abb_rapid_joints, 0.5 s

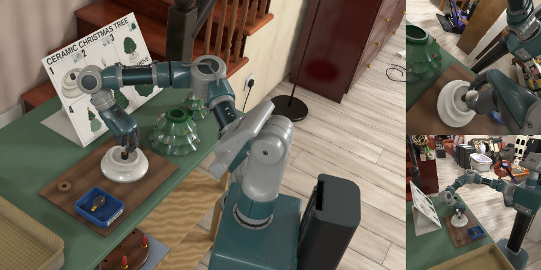R joints 113 58 -119 80 125 -113 -141, 449 -353 96, 0 -1 -100, -96 29 0, 19, tips 15 30 124, 24 63 125, 6 64 125, -10 42 56, -22 42 51. Torso joints 563. Camera 84 654 1075, 10 -75 -65, -97 -23 11
MoveAbsJ [112.7,57.9,-119.4,79.9,125.2,-112.9,-141.5], vmax, fine, tool0;
g_MoveTo 19.0;
Set_thumb [15.4,29.7,124.3];
Set_index [23.9,62.9,124.8];
Set_middle [5.6,64.4,125.0];
Set_ring [-10.4,42.2,55.9];
Set_little [-22.0,41.9,50.9];
Set_torso [563.2];

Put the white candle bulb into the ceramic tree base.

MoveAbsJ [112.2,57.9,-119.2,79.9,125.2,-112.5,-141.2], vmax, fine, tool0;
g_MoveTo 4.0;
Set_thumb [16.3,42.7,120.9];
Set_index [22.9,57.0,123.0];
Set_middle [6.3,58.2,123.0];
Set_ring [-10.6,42.4,55.6];
Set_little [-21.6,41.8,50.9];
